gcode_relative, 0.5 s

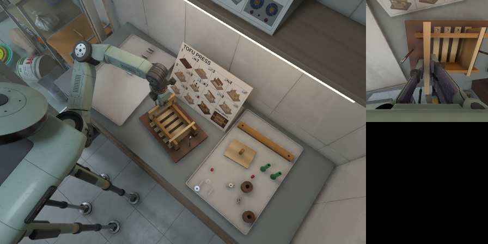R 556 -236 182, 1 0 -100, -36 -93 0, 11. Base. Camera 138 -581 1212, 34 19 -92, 49 -87 1

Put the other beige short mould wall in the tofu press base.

G91 G1 X0.1 Y1.0 Z-31.7 A0.0 B0.0 C0.0 S6.6
